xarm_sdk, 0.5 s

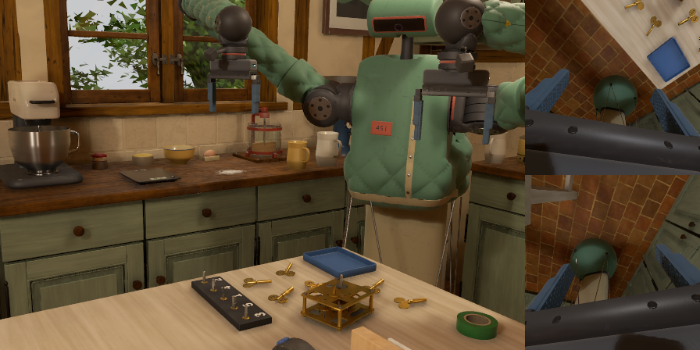R 540 -346 308, 0 0 -100, 0 -100 0, 110. L 720 200 292, 0 0 -100, 0 -100 0, 110. Camera 1788 288 411, -90 -40 -19, -41 91 2
right.set_servo_cartesian([540.3, -346.4, 308.3, -180.0, 0.0, 0.0])
right.set_gripper_position(850)
left.set_servo_cartesian([719.9, 200.0, 291.9, -179.9, 0.0, 0.0])
left.set_gripper_position(850)

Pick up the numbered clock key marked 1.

right.set_servo_cartesian([538.5, -357.8, 302.6, -175.9, -0.5, -1.0])
right.set_gripper_position(804)
left.set_servo_cartesian([726.8, 189.0, 283.6, -180.0, 0.1, -2.8])
left.set_gripper_position(811)
